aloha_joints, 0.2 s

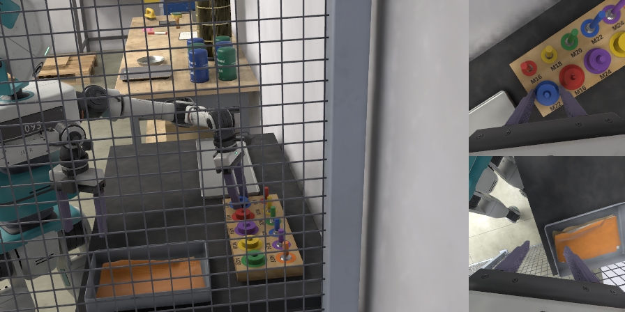R joints 100 18 -89 97 100 -93 -39, 420 -25 989, 0 0 -100, 88 47 0, 90. L joints 36 68 -27 100 65 -96 47, 466 466 898, 18 9 -98, 48 -88 0, 62. Torso joints 351. Base. Camera 1691 -634 1756, -69 61 -40, 68 73 -5
[0.630, 1.180, -0.468, 1.751, 1.138, -1.677, 0.827, 0.48, 1.740, 0.311, -1.545, 1.695, 1.743, -1.624, -0.672, 0.70, 0.351, 0.000, 0.000, 0.000]

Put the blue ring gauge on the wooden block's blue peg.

[0.648, 1.180, -0.464, 1.753, 1.144, -1.698, 0.826, 0.48, 1.740, 0.312, -1.545, 1.695, 1.743, -1.624, -0.672, 0.70, 0.351, 0.000, 0.000, 0.000]
